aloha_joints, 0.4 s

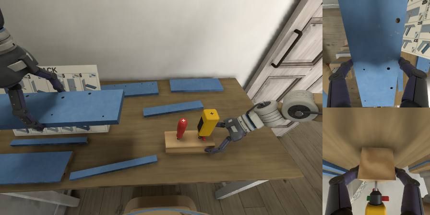R joints 90 58 -118 107 -29 22 -40, 353 -195 47, -1 71 -70, -100 -1 0, 62, tips 0 -39 145, 0 40 146. L joints 149 34 -123 113 -76 43 -18, 339 274 290, 0 0 -100, 100 2 0, 103, tips 0 59 147, 0 -60 147. Torso joints 474. Base. Camera 102 -4 541, 66 -2 -75, -4 -100 0
[2.603, 0.594, -2.139, 1.978, -1.322, 0.751, -0.309, 0.81, 0.000, 0.059, 0.147, 0.000, -0.060, 0.147, 1.568, 1.013, -2.053, 1.862, -0.499, 0.384, -0.694, 0.50, 0.000, -0.039, 0.145, 0.000, 0.040, 0.146, 0.474, 0.000, 0.000, 0.000]

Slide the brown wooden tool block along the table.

[2.606, 0.594, -2.138, 1.978, -1.325, 0.756, -0.311, 0.70, 0.000, 0.014, 0.141, 0.000, 0.006, 0.133, 1.543, 0.854, -2.001, 1.704, -0.489, 0.413, -0.636, 0.38, 0.000, 0.002, 0.131, 0.000, -0.019, 0.119, 0.474, 0.000, 0.000, 0.000]
